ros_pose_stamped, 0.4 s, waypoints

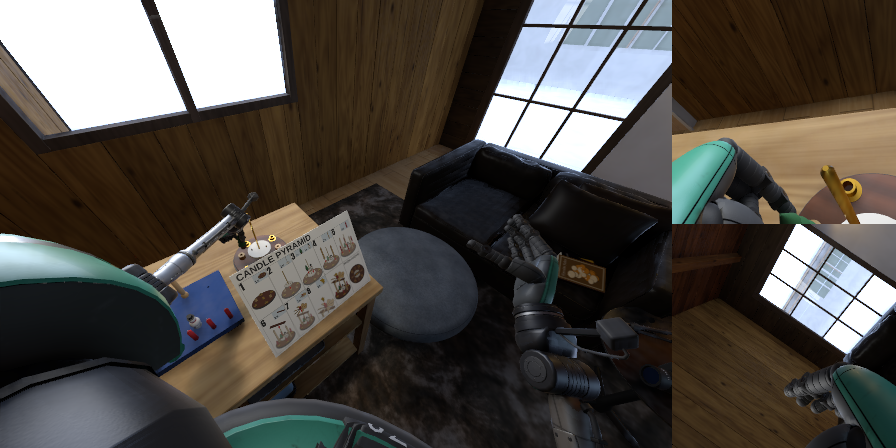R 468 -139 465, 64 75 16, 75 -65 10, 96, tips 15 -12 123, 21 106 124, 4 106 125, -13 107 122, -28 104 102. L 480 591 148, 20 0 -98, 0 -100 1, 5, tips 16 -32 124, 16 -59 126, 7 -45 63, -10 -43 56, -22 -41 51. Base. Head 22 43. Camera 78 31 767, 68 27 -68, 37 -93 0
right_pose: {position: {x: 0.4678, y: -0.1391, z: 0.4648}, orientation: {x: -0.574, y: -0.302, z: -0.705, w: 0.286}}
right_gripper: {position: 0.0960}
right_thumb: {thumb_x: 0.0149, thumb_y: -0.0120, thumb_z: 0.1231}
right_index: {index_x: 0.0211, index_y: 0.1056, index_z: 0.1242}
right_middle: {middle_x: 0.0039, middle_y: 0.1063, middle_z: 0.1253}
right_ring: {ring_x: -0.0126, ring_y: 0.1067, ring_z: 0.1216}
right_little: {little_x: -0.0281, little_y: 0.1044, little_z: 0.1022}
left_pose: {position: {x: 0.4803, y: 0.5908, z: 0.1481}, orientation: {x: 0.995, y: 0.002, z: 0.103, w: 0.002}}
left_gripper: {position: 0.0048}
left_thumb: {thumb_x: 0.0155, thumb_y: -0.0321, thumb_z: 0.1239}
left_index: {index_x: 0.0162, index_y: -0.0585, index_z: 0.1257}
left_middle: {middle_x: 0.0069, middle_y: -0.0452, middle_z: 0.0628}
left_ring: {ring_x: -0.0102, ring_y: -0.0428, ring_z: 0.0557}
left_little: {little_x: -0.0217, little_y: -0.0414, little_z: 0.0510}
base: {forward: 0.0000, left: 0.0000, turn_left: 0.000}
head: {pan: 0.384, tilt: 0.749}

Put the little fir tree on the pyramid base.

right_pose: {position: {x: 0.4674, y: -0.1391, z: 0.4649}, orientation: {x: -0.574, y: -0.302, z: -0.705, w: 0.286}}
left_pose: {position: {x: 0.5059, y: 0.5815, z: 0.1269}, orientation: {x: 0.994, y: -0.034, z: 0.105, w: 0.000}}
left_gripper: {position: 0.0000}
left_thumb: {thumb_x: 0.0171, thumb_y: -0.0423, thumb_z: 0.1209}
left_index: {index_x: 0.0177, index_y: -0.0478, index_z: 0.1222}
left_middle: {middle_x: 0.0068, middle_y: -0.0452, middle_z: 0.0627}
left_ring: {ring_x: -0.0106, ring_y: -0.0435, ring_z: 0.0553}
left_little: {little_x: -0.0212, little_y: -0.0410, little_z: 0.0510}
base: {forward: 0.0000, left: -0.0001, turn_left: -0.001}
